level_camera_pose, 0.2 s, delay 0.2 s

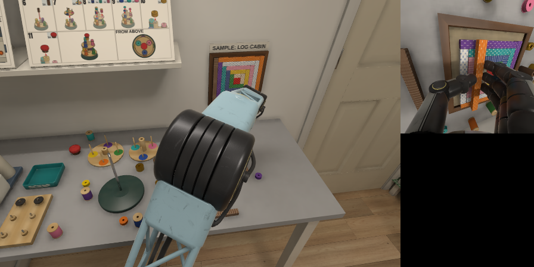R 68 645 633, -35 94 -4, -93 -35 -11, 11, tips 0 8 165, 30 42 178, 0 42 179, -30 43 179. Camera 679, 0 63 78, 100 -1 0
R517661408465594496407465489011t500500500i500500500m500500500r500500500

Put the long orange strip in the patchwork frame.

R517662408466594496407466489000t500504498i500496499m500497500r500496499
